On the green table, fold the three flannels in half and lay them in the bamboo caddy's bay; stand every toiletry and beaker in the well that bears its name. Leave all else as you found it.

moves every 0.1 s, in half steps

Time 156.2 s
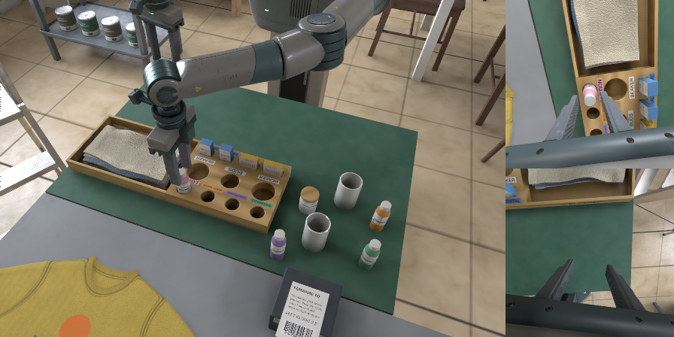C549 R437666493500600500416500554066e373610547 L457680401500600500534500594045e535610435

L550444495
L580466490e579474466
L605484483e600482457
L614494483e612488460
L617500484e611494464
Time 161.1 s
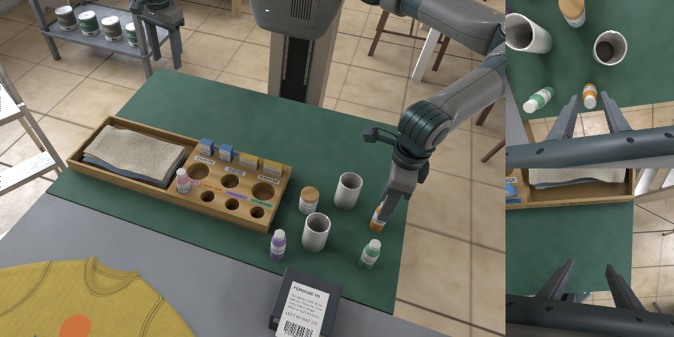C549 R437666493500600500416500554066e373610547 L577689381500600500534499594045e641613436

L501544503
L501538503
L501528503e496508498
Re501498498 L499520502
L499510502
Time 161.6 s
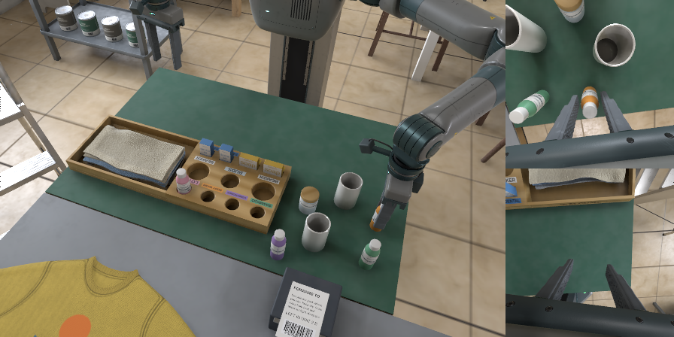C549 R437666493500600500416500554066e373610547 L577696381500600500534500594045e641615436

hold
hold
hold
hold
L500498500500500500497
hold
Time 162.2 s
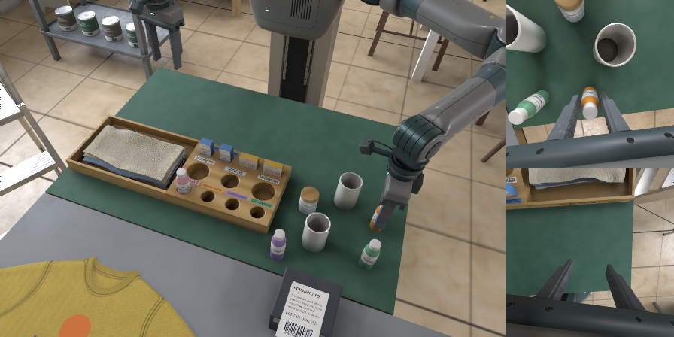C549 R437666493500600500416500554066e373609547 L577696381500600500534500594042e641615436

L499498502500500500497
hold
L499498502499500502497
hold
L501498503500500500497
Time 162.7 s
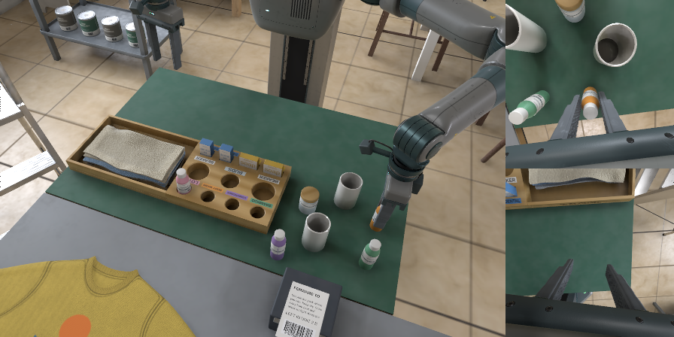C549 R437666493500600500416500554066e373609547 L577696381500600500534500594033e641615436

hold
L501498503498500499497
hold
L499498502500500500497
hold
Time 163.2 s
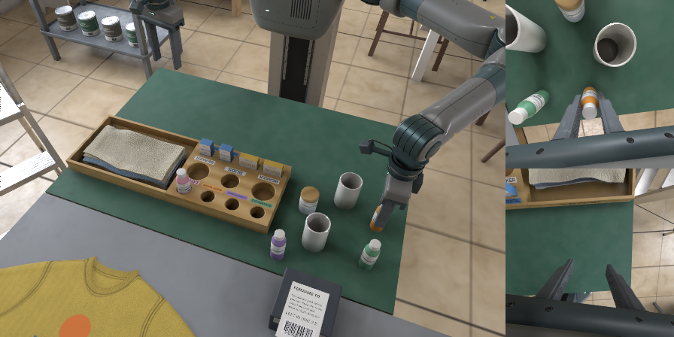C549 R437666493500600500416500554066e373609547 L577696381500600500534500594031e641615436

L499498502500500500497
hold
hold
L501494503
L501490503
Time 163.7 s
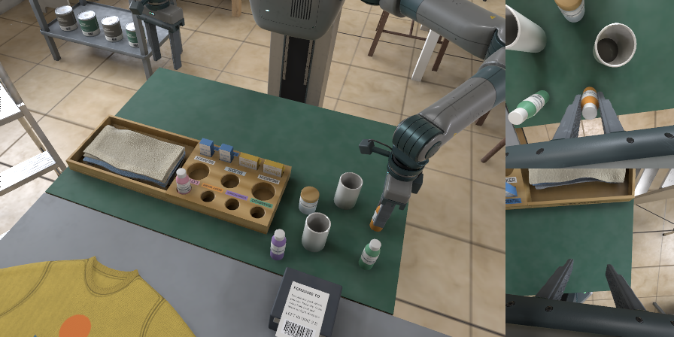C549 R437666493500600500416500554066e373609547 L577696381500600500534500594031e641615436

L499484502
L499478502
L499464502
L501448503
L501436503
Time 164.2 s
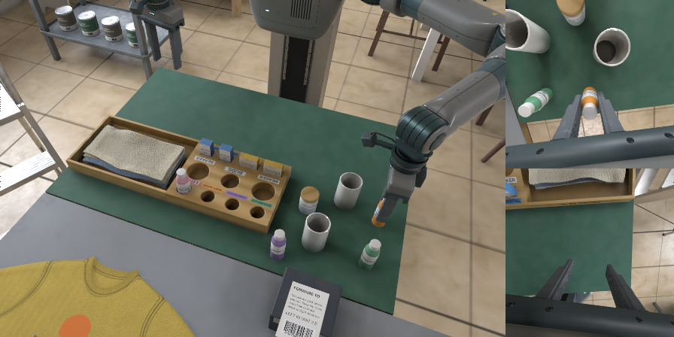C549 R437666493500600500416500554066e373609547 L577690381500600500534500594031e641613436

L501432503
L499430502
L499430502
L488428502
L474432506
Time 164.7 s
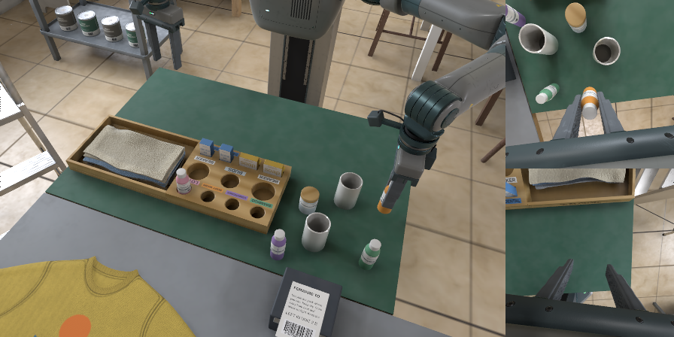C549 R437666493500600500416500554066e373609547 L576675381500600500534500594031e641608437

L446450510e458474480
L420472514e441480471
L402488516e428486465
L394494516e421490465
L393496518e417494465
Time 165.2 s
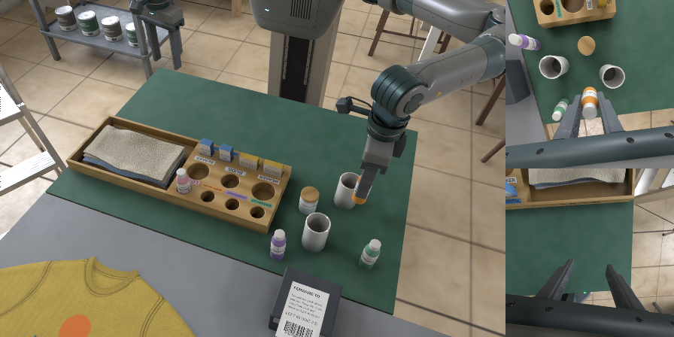C549 R437666493500600500416500554066e373609547 L559671383501600500534500594031e631604432

L393496518e415492469
L393498518
L393498518
L393498518
L393498518
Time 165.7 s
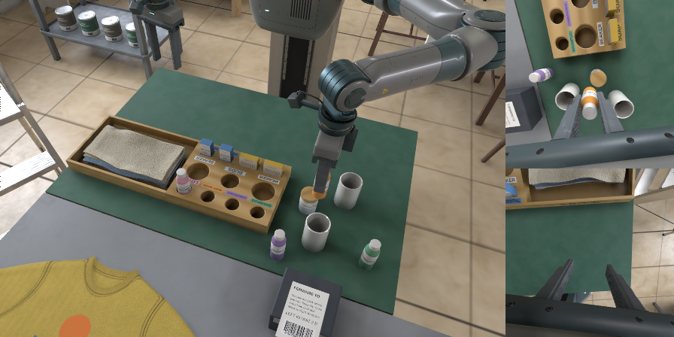C549 R437666493500600500416500554066e373609547 L536671386501600500534500594031e613603426

L393498518e404498481
L393498518e402496485
L393498518e399498488
L393498518e399500492
L394498516e396502495
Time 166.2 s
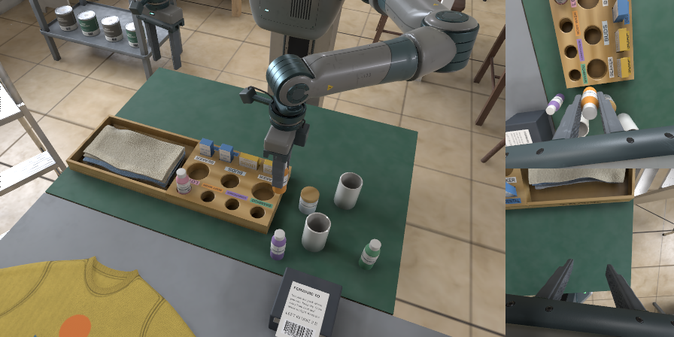C549 R437666493500600500416500554066e373609547 L513671389501600500534500594031e594602423

L394498516e392498500
L394496516
L393498518
L393496518
L395498517
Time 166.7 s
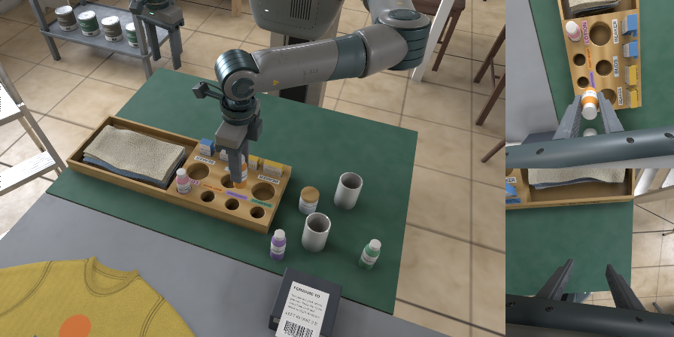C549 R437666493500600500416500554066e373609547 L490670392501600500534500594031e572602424

L398500516
L402504516
L421518512e407514524
L446530510
L472538505
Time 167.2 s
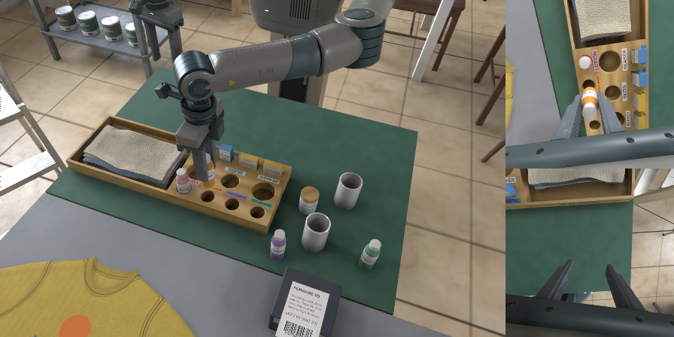C549 R437667493500600500416500554066e373609547 L473674395501600500534500594031e552605428

L490540502
L499540502
L502538501
L504532502
L504528502
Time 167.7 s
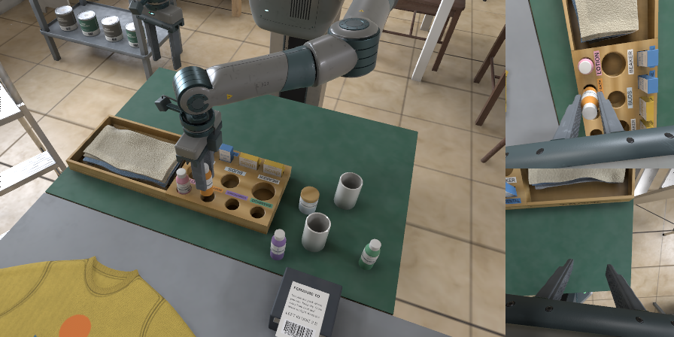C549 R437666493500600500416500554066e373609547 L472682395500600500534500594031e551610428

L504522502
L502516501
hold
hold
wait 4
L506498502
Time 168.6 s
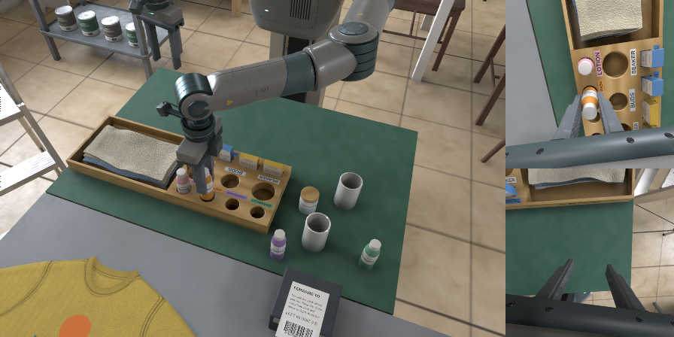C549 R437666493500600500416500554066e373609547 L472685395500600500534500594031e551612428

hold
hold
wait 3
L504498502
L504500502
L504504502
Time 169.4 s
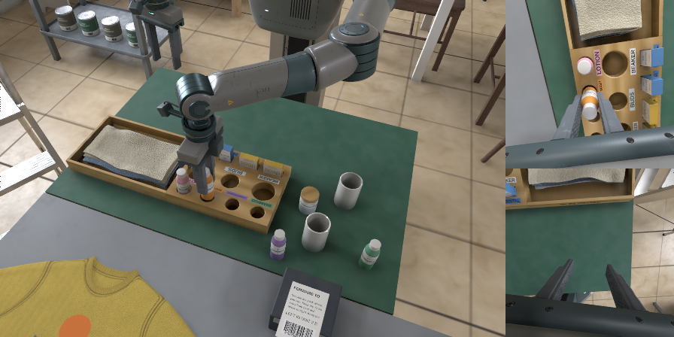C549 R437666493500600500416500554066e373609547 L472686395500600500534500594031e551612428

L502508501
L502510501
L502514501
L504518502
L504520502
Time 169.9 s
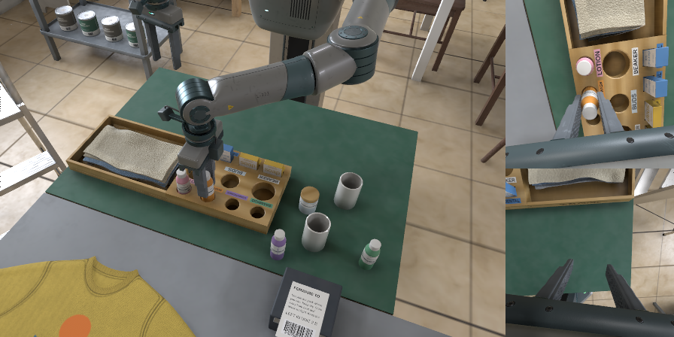C549 R437666493500600500416500554066e373609547 L472689395500600500534500594031e551614428

L504520502
L502518501
L502514501
L501512503
L503508503
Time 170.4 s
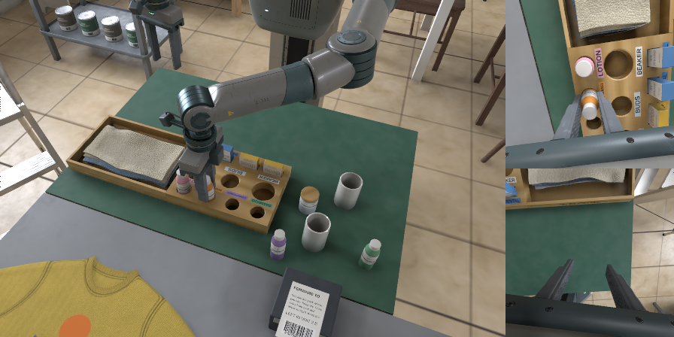C549 R437666493500600500416500554066e373609547 L472693395500600500534500594031e551616428

hold
L504500502
hold
hold
L502498501500500500514
hold
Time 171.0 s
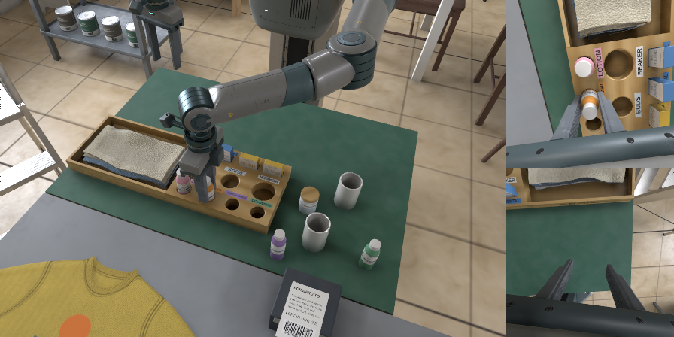C549 R437666493500600500416500554066e373609547 L472693395500600500534500594045e551617428

hold
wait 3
L504490502
L504480502e497484503
L504464502
L502454501
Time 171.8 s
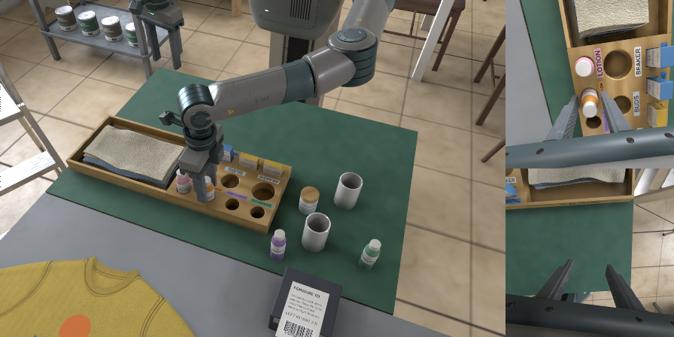C549 R437666493500600500416500554066e373609547 L472691395500600500534500594045e551614428

L502440501
L502432501
L507424499
L517424490
L540444471
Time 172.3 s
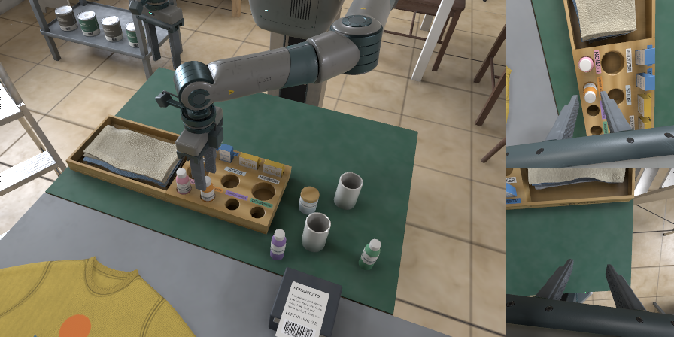C549 R437666493500600500416500554066e373609547 L473677394500600500534500594045e552607428

L566468452e537486489
L584488435e549498486
L593498428e552502485
L595502429
L595504429
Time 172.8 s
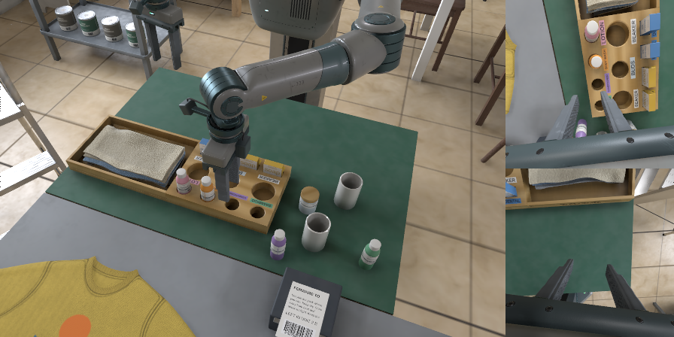C549 R437666493500600500416500554066e373609547 L489674382500600500534500594045e562605425

L593504428
L594504426
L594504426
L592504430e524506495
L576508443
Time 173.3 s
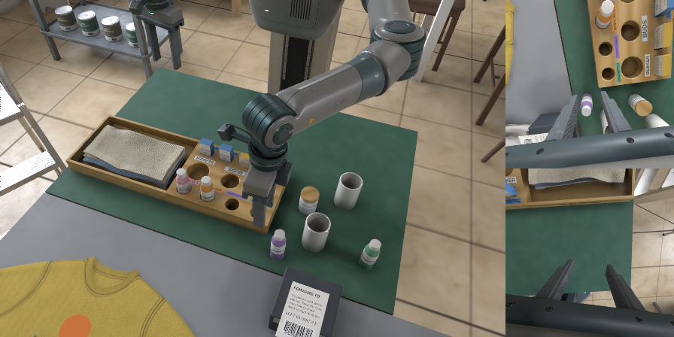C549 R437666493500600500416500554066e373609547 L508675366500600500534500594045e571608423

L557514457
L533518477
L517518490
L507512499
hold
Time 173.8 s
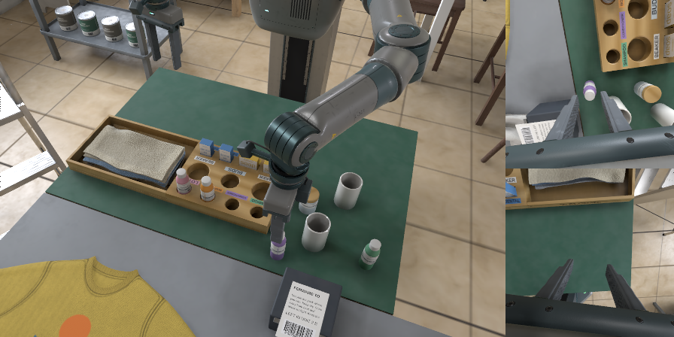C549 R437666493500600500416500554066e373609547 L515678360500600500534500594045e574610423

hold
hold
L501504503
L501510503
L501520503
L504528502
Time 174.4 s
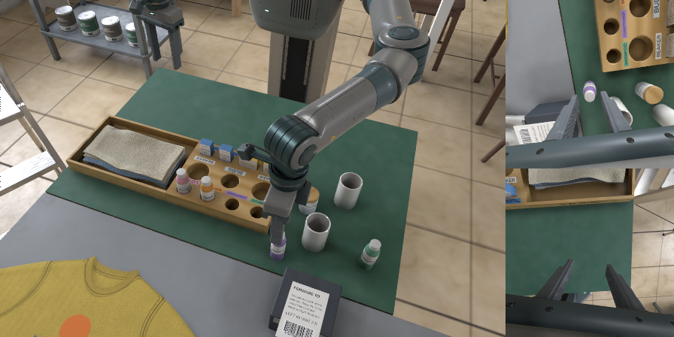C549 R437666493500600500416500554066e373609547 L515680360500600500534500594045e574611423

L504536502
L504542502
L501548503
L501550503
L501544503
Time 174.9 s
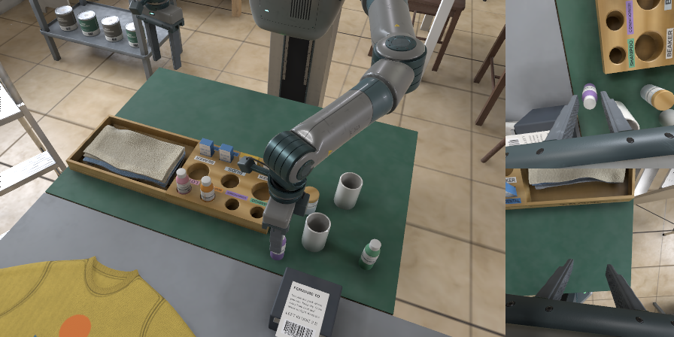C549 R437666493500600500416500554066e373609547 L515690360500600500534500594045e574616422

L503538503
L503528503
L502520501
L501512503
hold
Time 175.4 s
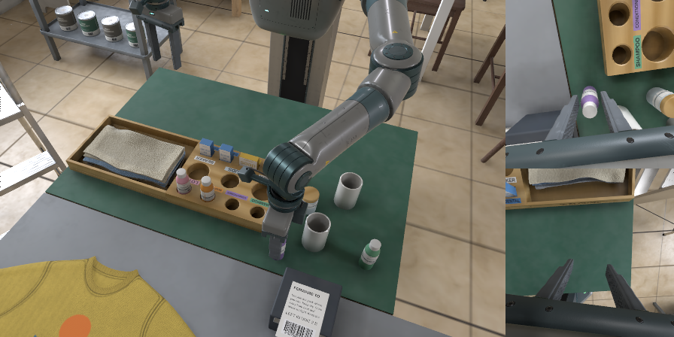C549 R437666493500600500416500554066e373609547 L515696360500600500534500594045e574620422

hold
hold
L502498501500500500497
hold
L501498503500500500497
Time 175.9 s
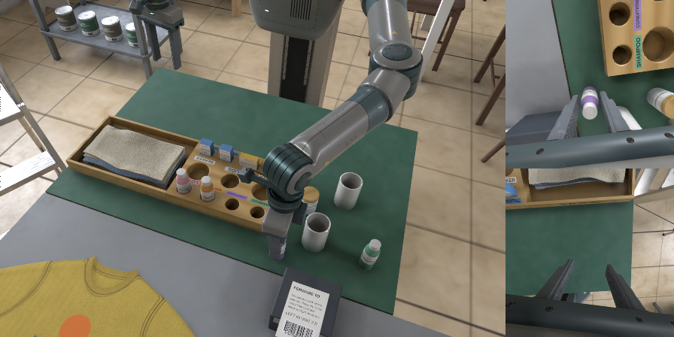C549 R437666493500600500416500554066e373609547 L515696360500600500534500594042e573620422

hold
L503498503500500500497
hold
L504498502500500500497
hold
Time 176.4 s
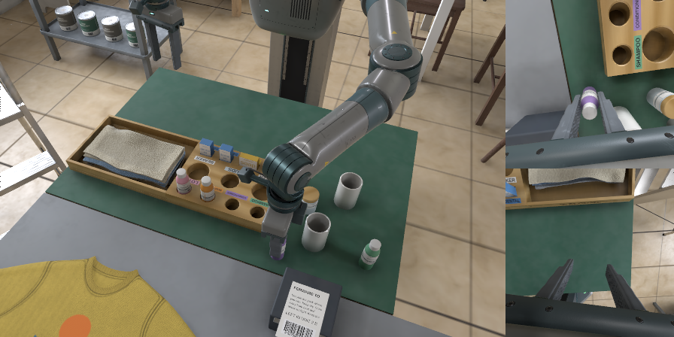C549 R437666493500600500416500554066e373609547 L515696360501600500534500594033e573620422

L502498501499500502497
hold
L501498503500500500497
hold
L501498503500500500497
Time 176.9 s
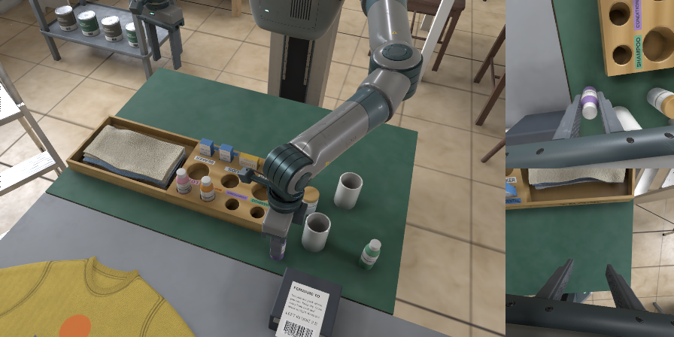C549 R437666493500600500416500554066e373609547 L515696360500600500534500594031e573620422

hold
hold
L503494503
L503490503
L504484502
L502478501
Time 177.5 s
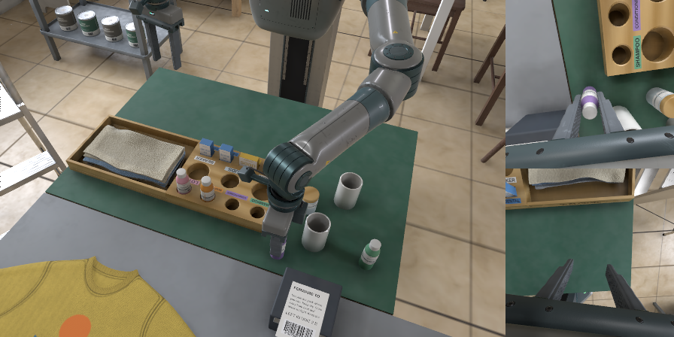C549 R437666493500600500416500554066e373609547 L515695360500600500534500594031e574620422

L501462503e490478502
L501448503
L500434504
L497430507
L484436524
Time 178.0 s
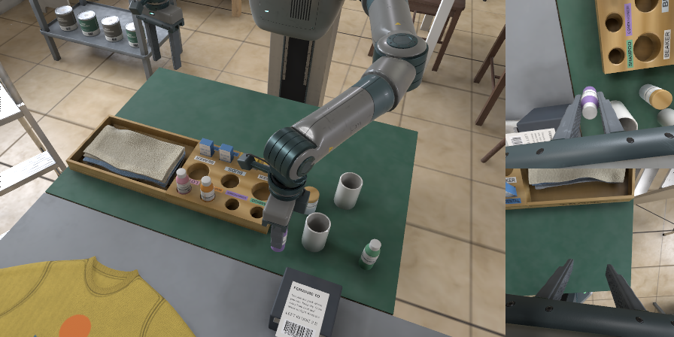C549 R437666493500600500416500554066e373610547 L515685361500600500534500594031e574613422

L465448542
L446468562
L434482574e480486502
L427494582e474490504
L426496584e465488505
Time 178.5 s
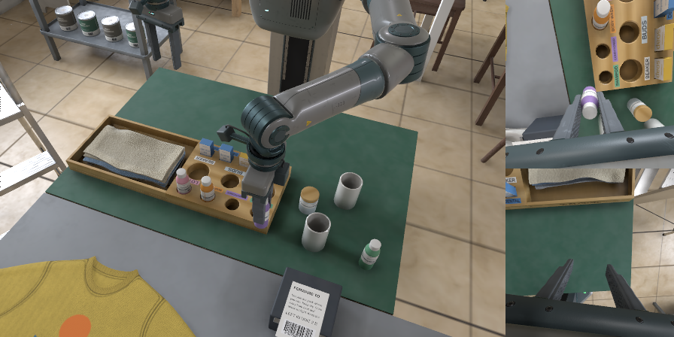C549 R437666493500600500416500554066e373609547 L504679372500600499534500594031e573609423

L428498585
L429500581
L441510568
L457522551
L476528531
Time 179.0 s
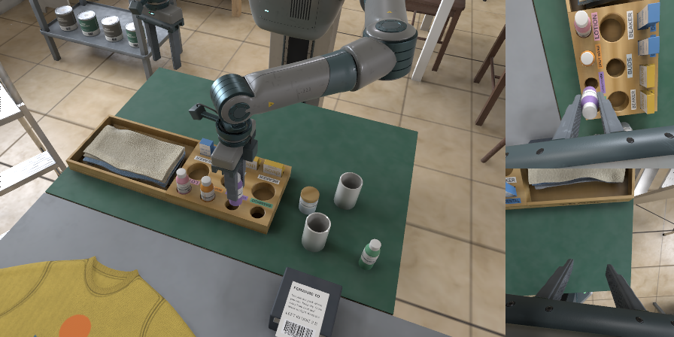C549 R437666493500600500416500554066e373609547 L490680387501600500534500594031e567608424

L490526513
L500522506
L503516503
hold
L502502501
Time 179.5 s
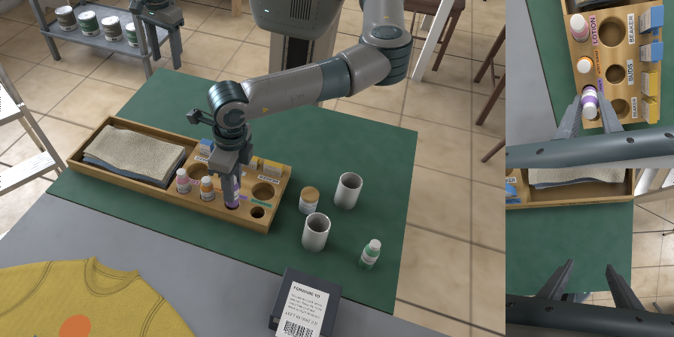C549 R437666493500600500416500554066e373609547 L488685389500600500534500594031e566611424

hold
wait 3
L501500503
L501502503
L502504501
L504506502
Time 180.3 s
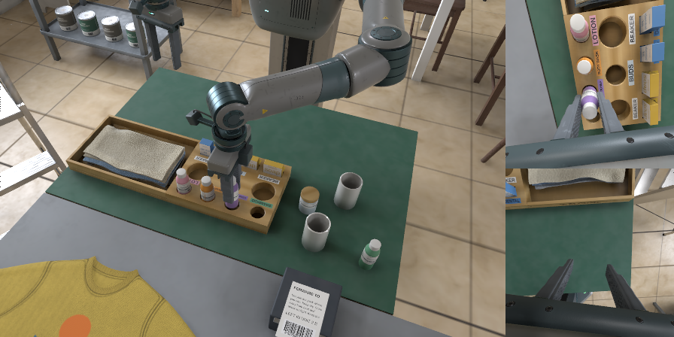C549 R437666493500600500416500554066e373609547 L488686389500600500534500594031e566612424

L504510502
L504516502
L502518501
L502520501
L502520501
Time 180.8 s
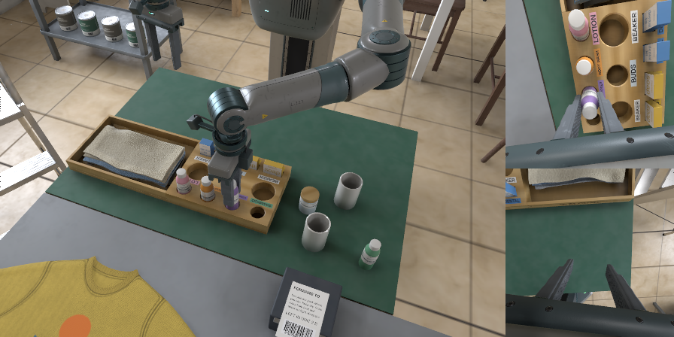C549 R437666493500600500416500554066e373609547 L488689389500600500534500594031e566614424

L504520502
L504516502
L504512502
L502508501e488500502
Le488498502
